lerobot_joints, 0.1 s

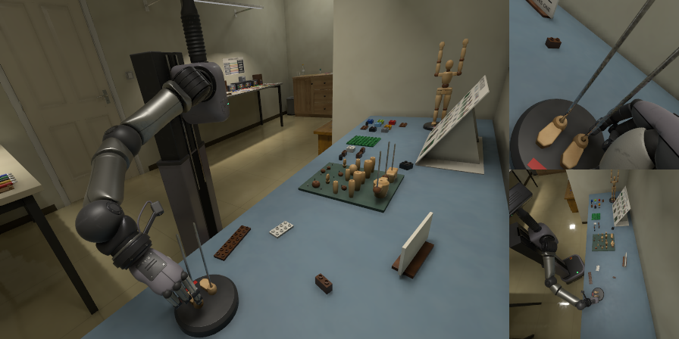R joints 127 128 59 63 -74 -56 -37, 204 -644 769, 12 23 -97, 89 -46 0, 29, tips 13 10 104, 13 68 105, 6 36 62, -8 34 55. Torso joints 727. Base. Camera 432 -922 1143, -22 89 -40, 98 18 -12
{"j1.pos": 126.7, "j2.pos": 127.6, "j3.pos": 58.6, "j4.pos": 63.2, "j5.pos": -74.4, "j6.pos": -56.3, "j7.pos": -37.5, "grip.pos": 36, "thumb_x.pos": 12.5, "thumb_y.pos": 10.2, "thumb_z.pos": 104.2, "index_x.pos": 12.9, "index_y.pos": 68.3, "index_z.pos": 105.3, "middle_x.pos": 5.7, "middle_y.pos": 36.1, "middle_z.pos": 62.0, "ring_x.pos": -8.5, "ring_y.pos": 33.8, "ring_z.pos": 55.0, "t1.pos": 726.9, "forward.pos": 0.0, "left.pos": 0.0, "turn_left.pos": 0.0}

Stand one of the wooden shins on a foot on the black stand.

{"j1.pos": 123.6, "j2.pos": 128.2, "j3.pos": 63.1, "j4.pos": 62.5, "j5.pos": -73.1, "j6.pos": -60.4, "j7.pos": -41.0, "grip.pos": 30, "thumb_x.pos": 12.5, "thumb_y.pos": 14.9, "thumb_z.pos": 104.2, "index_x.pos": 12.9, "index_y.pos": 64.8, "index_z.pos": 105.3, "middle_x.pos": 5.7, "middle_y.pos": 36.1, "middle_z.pos": 62.1, "ring_x.pos": -8.5, "ring_y.pos": 33.7, "ring_z.pos": 55.6, "t1.pos": 726.8, "forward.pos": 0.0, "left.pos": 0.0, "turn_left.pos": 0.0}
